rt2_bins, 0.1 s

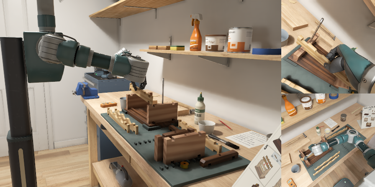R 539 79 190, 0 0 -100, 100 8 0, 7, tips 15 36 124, 21 59 125, 4 57 125, -12 55 122, -28 55 110. Base. Camera -15 -1171 448, 41 89 -21, 91 -42 1

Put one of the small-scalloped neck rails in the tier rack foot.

0 128 128 126 127 126 130 255 128 128 128 128 128 128 128 128 128 128 128 128 128 128 128 128 128 128
